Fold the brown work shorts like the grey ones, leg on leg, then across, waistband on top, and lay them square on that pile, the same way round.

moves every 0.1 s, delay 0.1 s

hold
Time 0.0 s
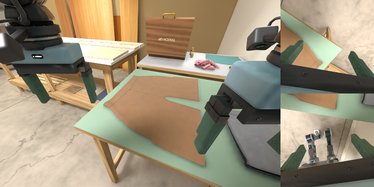C536 R537542275499600501600501501110e612509271 L456543305500600500400500500110e389509270 E500535

E494507
E483523
E473535
E475533
hold
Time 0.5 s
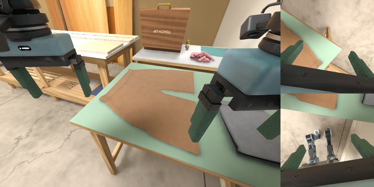C538 R535541277499600501600501505110e610508276 L453542303500600500400500496110e388508266 E498538

hold
hold
hold
hold
hold
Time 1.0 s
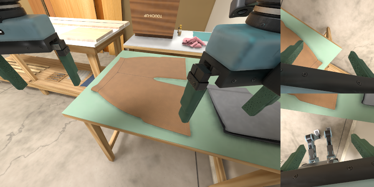C544 R532539280499600501599501512110e607506284 L448541301500600500401500489110e385506259 E494544

R500500501
R500501506500504500500 L497501503500496500500
R499503512500508500495 L494502506500492500495
R498503516500510500500 L492503507500490500500
R498503517500511500492 L491503508500489500496
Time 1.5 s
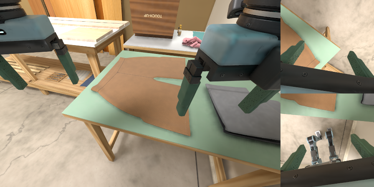C544 R532539283499600501600501506109e606507285 L446541302500600500401500483105e385507259 E494544

R499504519500512500500 L490503509500488500500
R499505521500513500496 L489504510500487500496
R498505523500514500500e497500502 L489504511500485500500
R498504524500515500495e498499501 L488504511500485500495
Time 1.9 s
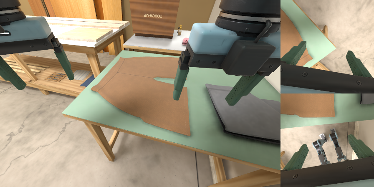C544 R531541293500600500599500485097e606509286 L441543306500600499407500462097e384508259 E494544

R498504525501516500500 L487504511500484500500
R498505526500517500495 L487505512500483500495
R498506527500517500500 L487504512500483500500e499499498
R498506528500517500496 L487505512500483500496
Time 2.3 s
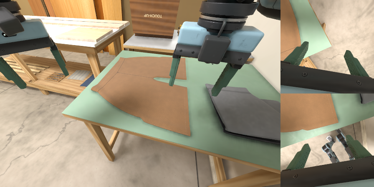C544 R530543304499600500592500460087e604509288 L436545311500600499420500440087e383509258 E494544

R498505528501517500500 L487504513501483500500
R498506528501518499495e491500505 L486505513501482500495
R497506528500518500500e490499505 L485505513500482500500
R497505528500518500495e490499505 L485505513500482500495
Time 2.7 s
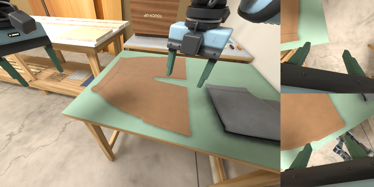C544 R529546317500600500578500437078e600510290 L430547317500600500439500421078e382509258 E494544

R498506528500517500500 L487505513500482500500
R498506528501517500495 L487505513500482500495
R498506527501517500500 L486505513500483501500
R498505526500517500496 L486504512500484501496
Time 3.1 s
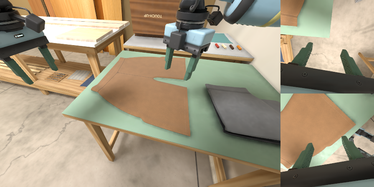C544 R528549329500600500558500419068e595510293 L423549323500600500463500407068e382510259 E494544

R498505526500516500500 L488504511500484500500
R498505525500515500497 L488505511500484500497
R498505523500515500500 L489504511501485500500
R498504522501514499497 L489503510501486500496
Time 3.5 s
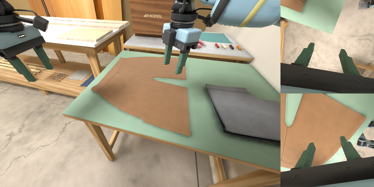C544 R527551340500600499536500407061e589512296 L418551328500600499487499401061e383511260 E494544

R498503520501512499500 L490503509500488500500e503499502
R498503518500511500497e487499503 L491503508500489500500e504498502
R499504516500510500500 L492503507500490500500
R499502513501509500500 L493502506500491500500
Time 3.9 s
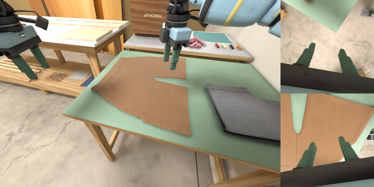C544 R526552348500600499520499402055e583512298 L414552331500600500504500400057e384511261 E494544

R499502508
R500501503500501500500 L499500501500499500497
L500500500500500500497
hold
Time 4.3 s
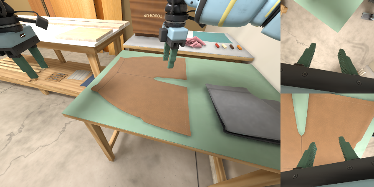C544 R526553352500600500512500401055e580512298 L412552333501600500512499401054e385511262 E494544

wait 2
E502509
E508533
E516563
E521584
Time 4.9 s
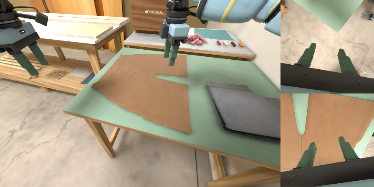C545 R526552352500600500512500401055e580512298 L413552334500600500512499401054e385511263 E494545

E522586
E517565
hold
hold
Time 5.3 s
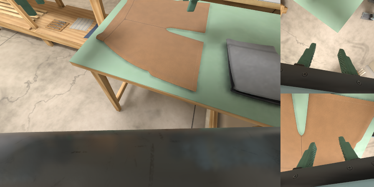C566 R538546354500600500502500400055e586506295 L423546347500600499502499400054e388505279 E499566

hold
hold
hold
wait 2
B503501499
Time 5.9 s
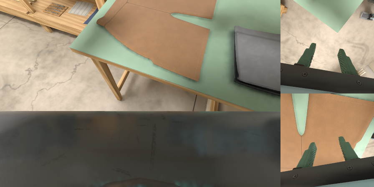C569 R539546354500600500501500400055e587505295 L424546349500600499501499400054e389504281 E500569

B512502496
B524504492
R500502503 B535505488
B545507485
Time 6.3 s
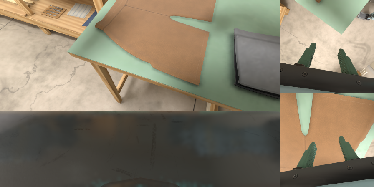C569 R539545355500600500501500400055e587505296 L424545349500600500501500400054e389505282 E500569

B553508483
B558509481
B561509479
B563509478
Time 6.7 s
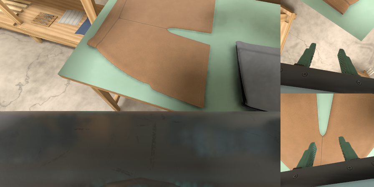C569 R539546354500600500501500400055e587505292 L424546349500600500501500400054e389504277 E500569

B563509479
B559509481
B554508482
B546507484
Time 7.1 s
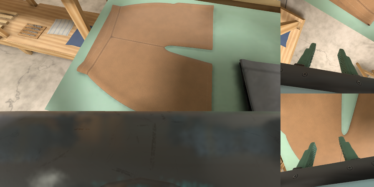C569 R539546354500600500501500400055e587505295 L424546349500600499501499400054e389504281 E500569

B537506487
B527505491
B516503495
hold
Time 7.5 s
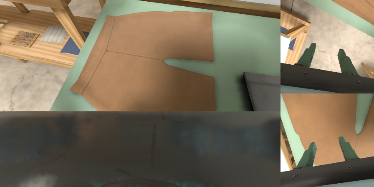C569 R539546354500600500501500400055e587505294 L424546349500600499501499400054e389504280 E500569

L501498498
hold
hold
hold
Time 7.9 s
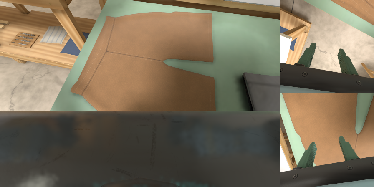C569 R539545354500600500501500400055e587505295 L424545349500600500501500400054e389504282 E500569

hold
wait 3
E498496
E493476
E484446
